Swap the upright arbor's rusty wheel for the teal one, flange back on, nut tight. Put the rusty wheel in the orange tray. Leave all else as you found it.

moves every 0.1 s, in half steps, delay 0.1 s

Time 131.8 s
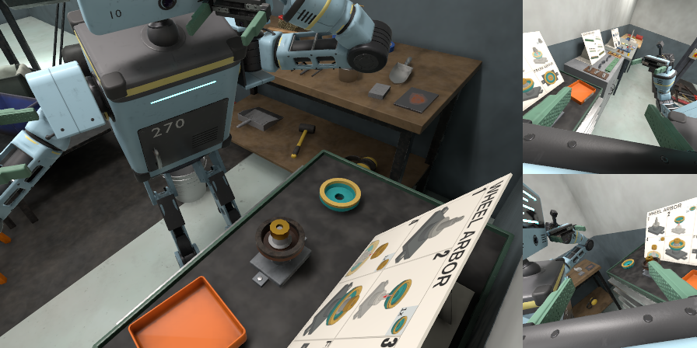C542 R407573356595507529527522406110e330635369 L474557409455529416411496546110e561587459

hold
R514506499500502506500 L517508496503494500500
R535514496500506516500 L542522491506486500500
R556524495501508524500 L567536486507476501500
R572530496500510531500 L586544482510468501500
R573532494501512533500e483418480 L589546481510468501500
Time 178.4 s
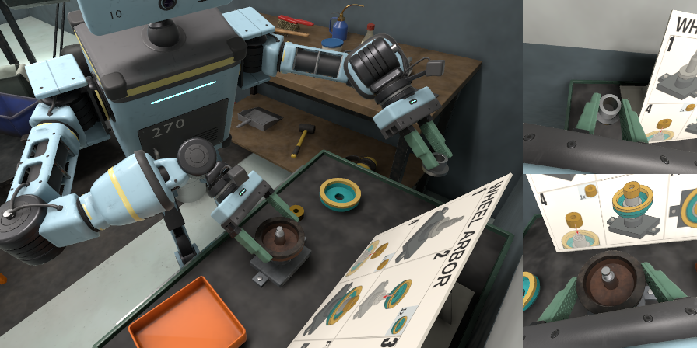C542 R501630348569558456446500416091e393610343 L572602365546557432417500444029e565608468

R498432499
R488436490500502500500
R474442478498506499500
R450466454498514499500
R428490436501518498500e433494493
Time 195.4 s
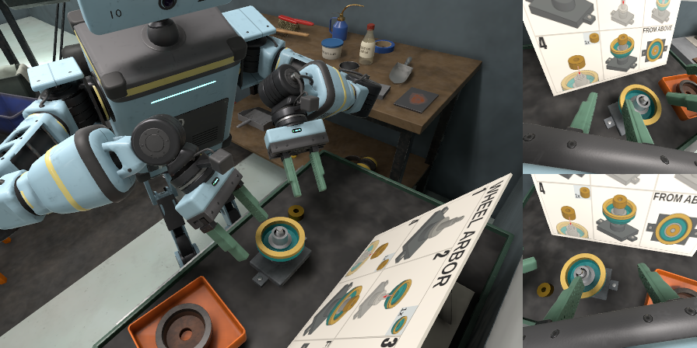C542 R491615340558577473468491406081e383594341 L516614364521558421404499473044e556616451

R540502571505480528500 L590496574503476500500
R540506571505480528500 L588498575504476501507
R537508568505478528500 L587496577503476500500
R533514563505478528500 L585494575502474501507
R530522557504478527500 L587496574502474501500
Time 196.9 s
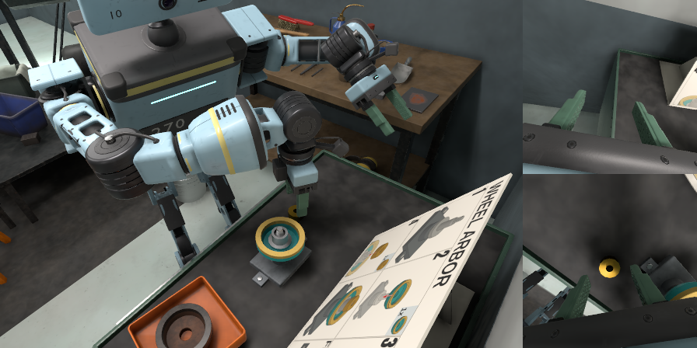C542 R509637377499600500525500403060e434591362 L569611408555562444429500430070e568607504

hold
R500524500500492500485
R500546500500486500500
R500548500
R501536498
R500522500
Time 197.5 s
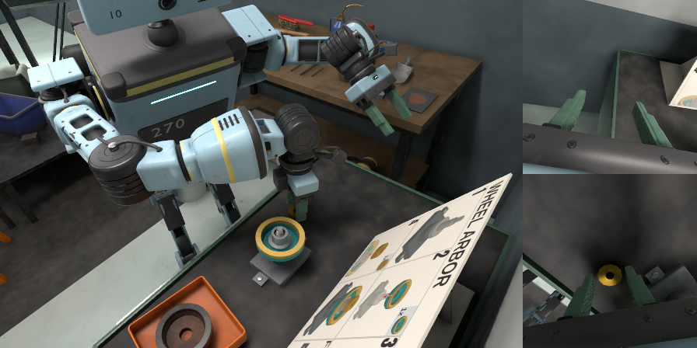C542 R509645377499600500531500405045e434595362 L569612408555562444429500430070e568608504

hold
hold
hold
R501500498500498500478
hold
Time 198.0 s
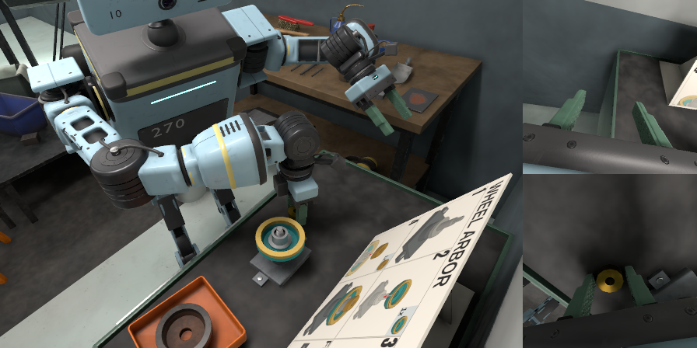C542 R509647377500600500531500405043e434597361 L569611408555562444429500430070e568607504

R500500500
hold
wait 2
R498476499
R497452495500496500500
R496446486500482500500
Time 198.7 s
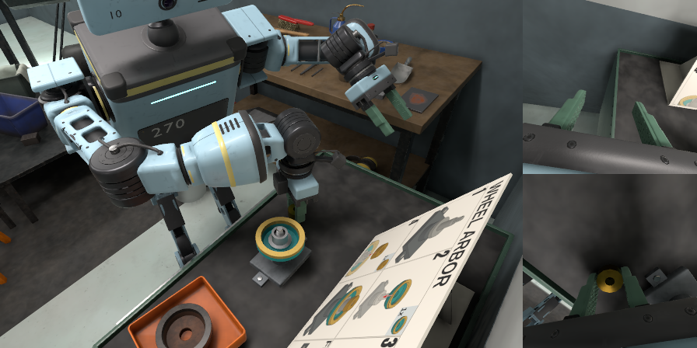C542 R509644377500600500532500405035e434596361 L569612408555562444429500430070e568608504

R493454481500470500500
R493458478500466500500 L500500500
R492460475500464500500
R492460475500464500500
R492460475500464500500
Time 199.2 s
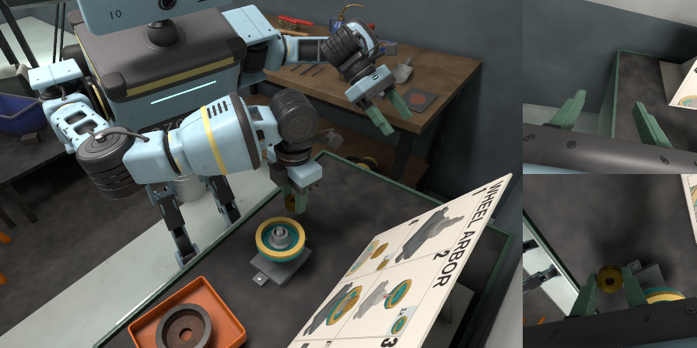C542 R507632371500600500558500419035e432589360 L569611408555562444429500430070e568607504

R491460477500464500500
R492460475500466500500
R489464472500466500500
R489470470500464500500
R489476467500464500500
